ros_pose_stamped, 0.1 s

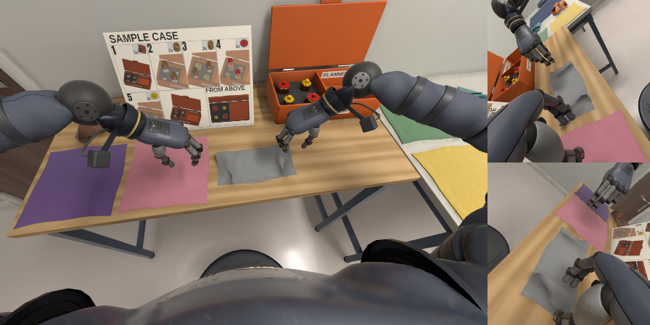R 431 -205 928, 0 0 -100, 0 100 0, 40, tips 15 19 124, 24 74 125, 6 74 125, -10 40 66, -22 39 60. L 399 111 963, 1 0 -100, -8 100 0, 41, tips 15 -19 125, 24 -75 126, 6 -75 126, -10 -40 66, -21 -39 60. Base. Head -8 58. Camera 118 -10 1376, 52 -7 -85, -14 -99 0
right_pose: {position: {x: 0.4306, y: -0.2048, z: 0.9283}, orientation: {x: 0.000, y: 1.000, z: 0.002, w: 0.000}}
right_gripper: {position: 0.0401}
right_thumb: {thumb_x: 0.0153, thumb_y: 0.0191, thumb_z: 0.1242}
right_index: {index_x: 0.0236, index_y: 0.0744, index_z: 0.1254}
right_middle: {middle_x: 0.0064, middle_y: 0.0740, middle_z: 0.1251}
right_ring: {ring_x: -0.0098, ring_y: 0.0400, ring_z: 0.0659}
right_little: {little_x: -0.0218, little_y: 0.0395, little_z: 0.0597}
left_pose: {position: {x: 0.3990, y: 0.1105, z: 0.9628}, orientation: {x: -0.042, y: 0.999, z: 0.001, w: 0.003}}
left_gripper: {position: 0.0406}
left_thumb: {thumb_x: 0.0151, thumb_y: -0.0191, thumb_z: 0.1245}
left_index: {index_x: 0.0238, index_y: -0.0745, index_z: 0.1255}
left_middle: {middle_x: 0.0063, middle_y: -0.0747, middle_z: 0.1256}
left_ring: {ring_x: -0.0098, ring_y: -0.0401, ring_z: 0.0658}
left_little: {little_x: -0.0210, little_y: -0.0388, little_z: 0.0599}
base: {forward: 0.0000, left: 0.0000, turn_left: 0.000}
head: {pan: -0.139, tilt: 1.013}

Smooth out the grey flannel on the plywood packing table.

right_pose: {position: {x: 0.4304, y: -0.2033, z: 0.9256}, orientation: {x: 0.000, y: 1.000, z: 0.002, w: 0.001}}
right_gripper: {position: 0.0400}
right_thumb: {thumb_x: 0.0153, thumb_y: 0.0188, thumb_z: 0.1241}
right_index: {index_x: 0.0237, index_y: 0.0749, index_z: 0.1252}
right_middle: {middle_x: 0.0063, middle_y: 0.0740, middle_z: 0.1251}
right_ring: {ring_x: -0.0098, ring_y: 0.0400, ring_z: 0.0657}
right_little: {little_x: -0.0216, little_y: 0.0395, little_z: 0.0597}
left_pose: {position: {x: 0.3991, y: 0.1102, z: 0.9626}, orientation: {x: -0.041, y: 0.999, z: 0.001, w: 0.002}}
left_gripper: {position: 0.0409}
left_thumb: {thumb_x: 0.0149, thumb_y: -0.0189, thumb_z: 0.1251}
left_index: {index_x: 0.0241, index_y: -0.0743, index_z: 0.1253}
left_middle: {middle_x: 0.0070, middle_y: -0.0755, middle_z: 0.1253}
left_ring: {ring_x: -0.0099, ring_y: -0.0402, ring_z: 0.0655}
left_little: {little_x: -0.0208, little_y: -0.0387, little_z: 0.0599}
